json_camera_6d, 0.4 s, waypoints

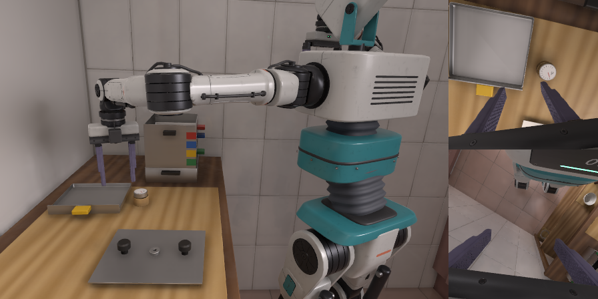R 345 -252 1068, -4 95 30, -89 10 -45, 128. L -312 86 857, -3 95 31, 92 -10 39, 70. Base. Camera 460, 4 -95 -30
{"right": {"position": [0.345, -0.252, 1.068], "rotation": [0.456, 0.286, -0.843, -0.889, 0.104, -0.446], "gripper": 0.128}, "left": {"position": [-0.312, 0.086, 0.857], "rotation": [-0.400, -0.293, 0.868, 0.916, -0.097, 0.389], "gripper": 0.070}, "base": [0.000, 0.000, 0.000]}

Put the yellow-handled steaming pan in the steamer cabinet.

{"right": {"position": [0.345, -0.252, 1.068], "rotation": [0.456, 0.284, -0.843, -0.889, 0.104, -0.445], "gripper": 0.128}, "left": {"position": [-0.406, 0.139, 0.820], "rotation": [-0.104, -0.303, 0.947, 0.994, 0.006, 0.111], "gripper": 0.070}, "base": [0.000, 0.000, 0.000]}
